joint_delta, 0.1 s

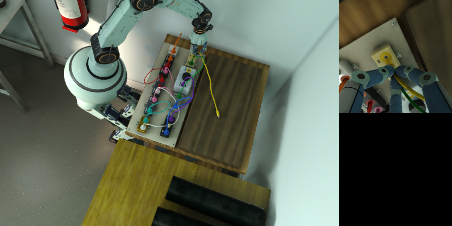R joints -35 12 110 -18 49 105, 371 224 886, 9 -9 -99, 52 -84 13, 4, tips 0 -11 147, 8 5 147, -8 6 147. Torso joints 156. Base. Camera 440 -784 2196, -7 43 -90, 95 31 8

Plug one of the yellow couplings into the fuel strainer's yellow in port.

R502503506498492501497t500502500i499499500m501499499 B500500500
